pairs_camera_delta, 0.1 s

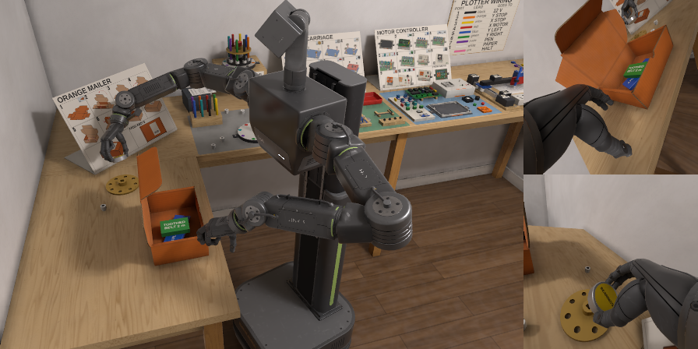R -502 -63 1511, 25 95 17, -66 30 -69, 46, tips 12 8 104, 20 66 106, 5 66 106, -9 36 47, -18 35 42. L -116 184 1149, -14 79 60, 95 28 -15, 68, tips 13 1 105, 20 -80 105, 5 -79 105, -9 -33 56, -18 -33 50. Base. Camera 1769, 1 -82 -57

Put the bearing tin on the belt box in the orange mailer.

R: position x=+59 y=-3 z=-11 rotation rx=-3.8 ry=-7.5 rz=-8.4 grip=-14 thumb thumb_x=+1 thumb_y=+15 thumb_z=-2 index index_x=-1 index_y=-6 index_z=-1 middle middle_x=+0 middle_y=-8 middle_z=-2 ring ring_x=+0 ring_y=+0 ring_z=+0 little little_x=+0 little_y=+0 little_z=+0 | L: position x=+0 y=+0 z=+0 grip=+1 thumb thumb_x=+0 thumb_y=+0 thumb_z=+0 index index_x=+0 index_y=+0 index_z=+0 middle middle_x=+0 middle_y=+0 middle_z=+0 ring ring_x=+0 ring_y=+0 ring_z=+0 little little_x=+0 little_y=+0 little_z=+0 | base forward=+0 left=+0 turn_left=+0.0
